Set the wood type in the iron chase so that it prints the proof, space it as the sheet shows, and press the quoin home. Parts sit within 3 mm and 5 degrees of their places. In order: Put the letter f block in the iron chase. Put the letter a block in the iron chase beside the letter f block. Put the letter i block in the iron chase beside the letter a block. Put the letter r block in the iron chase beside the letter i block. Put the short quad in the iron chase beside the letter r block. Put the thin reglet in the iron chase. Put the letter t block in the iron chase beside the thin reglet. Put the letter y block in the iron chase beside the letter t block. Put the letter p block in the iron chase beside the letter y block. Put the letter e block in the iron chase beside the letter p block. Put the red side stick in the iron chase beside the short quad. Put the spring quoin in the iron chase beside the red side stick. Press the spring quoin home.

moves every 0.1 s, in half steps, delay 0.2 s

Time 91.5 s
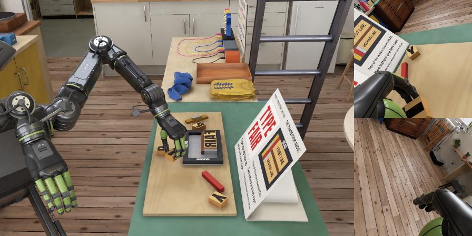C528 R425641421500600499565500424095t515488623i521606624m504606625r487607622l472604602e349603392 L491683527500600501421499561033t515477624i524430625m507429625r490458556l478458551e423605591

L527498559502422500500e508506501
L527500557502420500500
L525500557500420500500
L525502559502420500500
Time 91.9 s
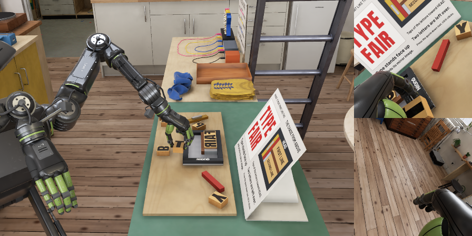C528 R425641421500600499565500424095t515488623i521606624m504606625r487607622l472604602e349603392 L497683540499600500400499507033t516477625i524430625m506430626r490458556l478458551e422604591

L527504557502420500500
L527506557502420500500
L525508559502420502500
L525508559502422502500
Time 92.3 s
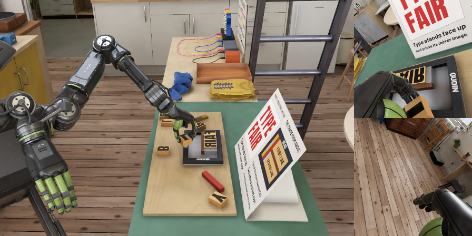C528 R425641421500600499565500424095t515488623i521606624m504606625r487607622l472604602e349603392 L503684553500600500414500450033t516478625i524430625m506430626r490457556l478458551e429606589

L525508557502422500500
L525510555502424500500e552528479
L522510548500432500500e546528480
L516508540500446500500e536526485
